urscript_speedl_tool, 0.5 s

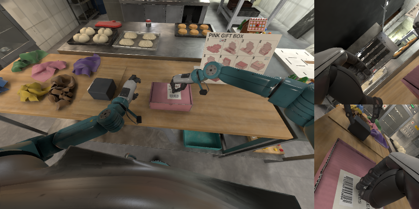R 101 452 394, -16 98 8, -89 -18 41, 0, tips 13 43 121, 24 50 126, 3 51 126. L -99 394 360, 15 70 70, -14 71 -69, 50, tips 15 -14 124, 21 -79 125, 4 -79 125. Base. Camera 541, 0 83 55, 100 0 0

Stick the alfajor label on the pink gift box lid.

speedl(in_tool([0.033, -0.014, 0.010, 0.00, 0.00, 0.00]), a=5) # right
rq_move(255) # right
set_thumb([0.006, 0.039, -0.015]) # right
set_index([-0.006, -0.027, -0.012]) # right
set_middle([0.002, -0.016, -0.009]) # right
speedl(in_tool([-0.002, -0.001, 0.000, 0.00, 0.00, 0.00]), a=5) # left
rq_move(120) # left
set_thumb([0.000, 0.000, 0.000]) # left
set_index([0.000, 0.000, 0.000]) # left
set_middle([0.000, 0.000, 0.000]) # left
set_base([0.000, 0.000, 0.000])
